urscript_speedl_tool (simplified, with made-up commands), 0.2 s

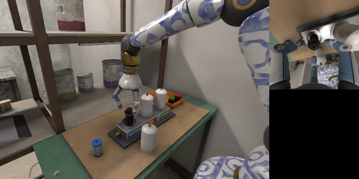R -12 302 537, 0 100 0, 100 0 -5, 64, tips 0 -40 146, 35 20 146, -35 20 146. Base. Camera 460, 1 38 92, 100 -3 0

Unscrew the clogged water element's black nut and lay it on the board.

speedl(in_tool([0.000, -0.002, 0.034, 0.00, 0.00, 0.00]), a=5)
rq_move(179)
set_thumb([0.000, 0.036, 0.000])
set_index([-0.032, -0.020, 0.000])
set_middle([0.032, -0.020, 0.000])
set_base([0.000, 0.000, 0.00])
